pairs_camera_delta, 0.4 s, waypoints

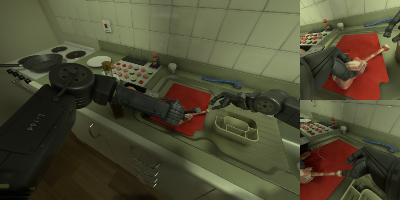R 298 26 562, -55 53 65, 17 -69 71, 17, tips 12 24 104, 21 52 107, 5 56 106, -8 33 53, -18 33 48. L 157 76 572, 47 60 65, 9 70 -71, 12, tips 13 -18 105, 19 -45 106, 2 -41 105, -11 -39 102, -24 -40 92. Base. Head 1 44. Camera 491, 0 -72 -70

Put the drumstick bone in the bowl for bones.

R: position x=-27 y=+9 z=-10 rotation rx=+0.0 ry=-1.9 rz=-3.0 grip=+16 thumb thumb_x=+0 thumb_y=-7 thumb_z=+0 index index_x=-1 index_y=+10 index_z=-2 middle middle_x=+1 middle_y=+6 middle_z=+0 ring ring_x=+0 ring_y=+0 ring_z=+2 little little_x=+0 little_y=+0 little_z=+1 | L: position x=+0 y=+0 z=+0 rotation rx=-0.2 ry=+0.2 rz=+0.1 grip=-12 thumb thumb_x=+3 thumb_y=-33 thumb_z=-12 index index_x=-4 index_y=+21 index_z=-10 middle middle_x=+2 middle_y=+7 middle_z=-4 ring ring_x=+2 ring_y=+3 ring_z=-1 little little_x=+1 little_y=+1 little_z=+0 | base forward=+0 left=+0 turn_left=+0.0 | head pan=+0.1 tilt=+0.0
